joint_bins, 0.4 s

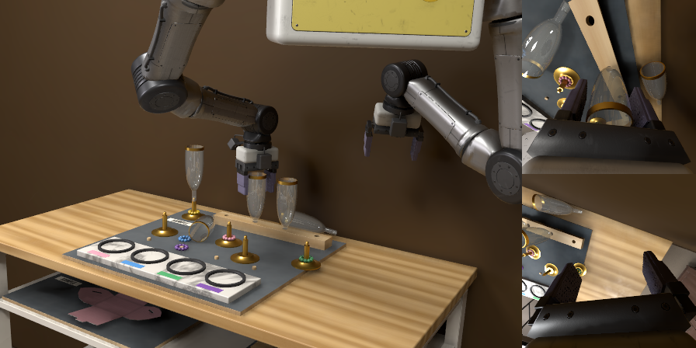R joints -3 15 -23 129 5 -105 37, 359 -166 1115, 29 0 -96, -14 -99 -5, 94. L joints 45 22 -74 72 51 -75 73, 515 122 983, 0 0 -100, 38 -92 0, 62. Torso joints 731. Base. Camera -977 247 1379, 97 -9 -23, -8 -100 3

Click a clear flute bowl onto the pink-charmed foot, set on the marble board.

128 128 128 128 128 128 128 255 128 128 128 128 128 128 128 105 128 128 128 128
